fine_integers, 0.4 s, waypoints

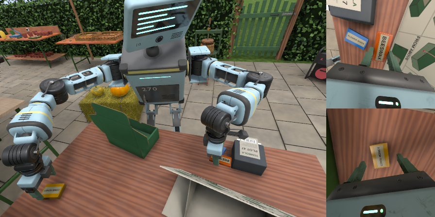R 642 -440 70, 1 -17 -99, -99 -11 0, 88. L 557 262 117, 1 15 -99, 93 -37 -5, 39. Base. Camera 915 105 657, -78 -8 -62, -4 100 -9
64186,-44008,6966,22477,-20143,1890,8822,55687,26180,11657,-24990,-16885,-1393,3948,0,0,0

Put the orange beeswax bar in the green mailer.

64321,-44192,5765,22015,-20612,1849,8822,48296,14777,11170,-28478,-11263,-1570,3727,-3,0,0
